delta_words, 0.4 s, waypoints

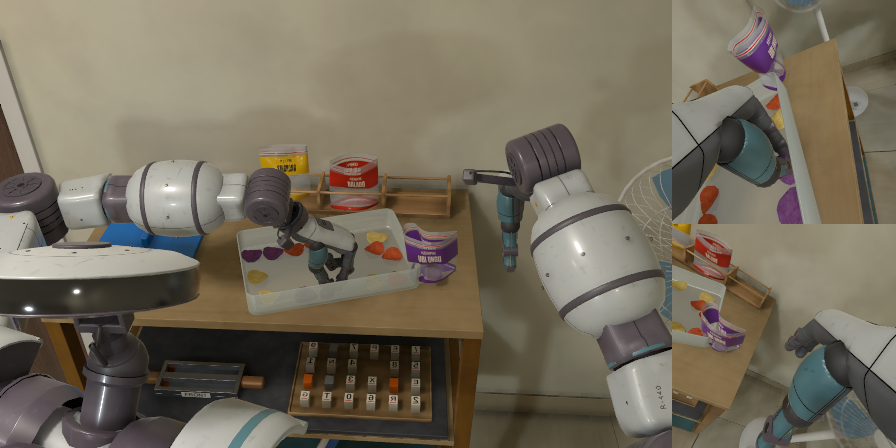R 272 719 965, 0 100 0, 18 0 98, 119, tips 21 -14 152, 30 130 154, 6 130 155. L -42 912 1082, -3 100 -1, -94 -3 -35, 0, tips 21 -48 153, 25 -67 155, 9 -54 87. Camera 947, -2 58 82, 100 4 0

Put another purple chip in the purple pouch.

R right 0t500500500i500500500m500500500 L right 8 up 51 away 2t500496499i500504499m500499495
